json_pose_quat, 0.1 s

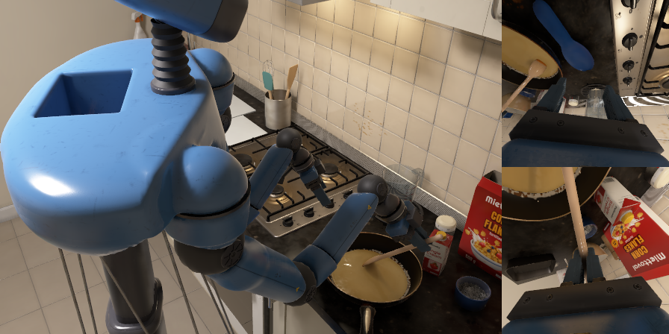R 626 107 190, 67 -17 -73, 50 82 27, 12. L 415 387 167, 49 -2 -87, 4 100 0, 70. Base. Camera 108 -810 1066, 6 84 -55, 100 -8 -2
{"right": {"position": [0.626, 0.107, 0.190], "rotation": [0.368, 0.297, 0.881, 0.029], "gripper": 0.012}, "left": {"position": [0.415, 0.387, 0.167], "rotation": [0.256, 0.020, 0.966, -0.006], "gripper": 0.070}, "base": [0.000, 0.000, 0.000]}

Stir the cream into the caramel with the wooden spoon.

{"right": {"position": [0.618, 0.069, 0.189], "rotation": [0.367, 0.299, 0.881, 0.029], "gripper": 0.000}, "left": {"position": [0.415, 0.386, 0.167], "rotation": [0.256, 0.020, 0.966, -0.005]}}
